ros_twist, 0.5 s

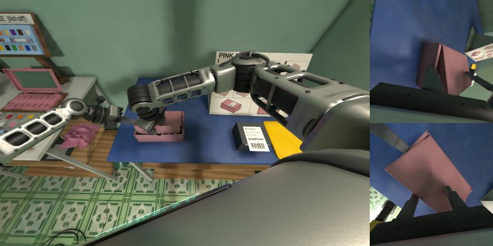R 424 -12 884, 27 -10 -96, 63 -74 25, 67. L 494 92 853, 5 -68 -73, -25 -72 65, 0. Base. Head -19 55. Camera 107 -24 1313, 54 -19 -82, -33 -95 0

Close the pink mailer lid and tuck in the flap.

right_twist: {linear: {x: -0.003, y: 0.002, z: -0.007}, angular: {x: 0.02, y: 0.05, z: 0.00}}
right_gripper: {position: 0.070}
left_twist: {linear: {x: 0.000, y: 0.000, z: 0.000}, angular: {x: 0.00, y: 0.00, z: 0.00}}
left_gripper: {position: 0.000}
cmd_vel: {linear: {x: 0.000, y: 0.000}, angular: {z: 0.000}}
head: {pan: 0.00, tilt: 0.00}
